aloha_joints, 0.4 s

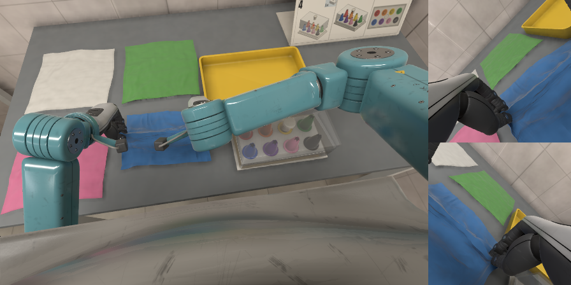R joints 68 16 -96 119 24 -101 102, 378 -12 67, -1 -1 -100, 100 -4 -1, 0, tips 13 42 123, 22 49 125, 3 54 124. L joints 2 12 -13 135 2 -93 15, 391 194 67, -1 0 -100, -100 4 1, 0, tips 19 -38 123, 22 -51 126, 6 -45 123. Torso joints 334. Base. Head -9 66. Camera 118 -9 546, 40 -6 -91, -15 -99 0
[0.039, 0.206, -0.220, 2.354, 0.037, -1.620, 0.268, 0.00, 0.019, -0.038, 0.123, 0.022, -0.051, 0.126, 0.006, -0.045, 0.123, 1.185, 0.286, -1.675, 2.084, 0.423, -1.765, 1.781, 0.00, 0.013, 0.042, 0.123, 0.022, 0.049, 0.125, 0.003, 0.054, 0.124, 0.334, 0.000, 0.000, 0.000, -0.150, 1.149]

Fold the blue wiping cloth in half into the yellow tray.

[0.121, 0.242, -0.240, 2.361, 0.072, -1.697, 0.317, 0.00, 0.019, -0.066, 0.110, 0.018, -0.028, 0.114, 0.005, -0.038, 0.119, 1.224, 0.291, -1.631, 2.082, 0.475, -1.763, 1.742, 0.00, 0.019, 0.068, 0.110, 0.018, 0.026, 0.113, 0.004, 0.045, 0.120, 0.335, 0.000, 0.000, 0.000, -0.151, 1.149]
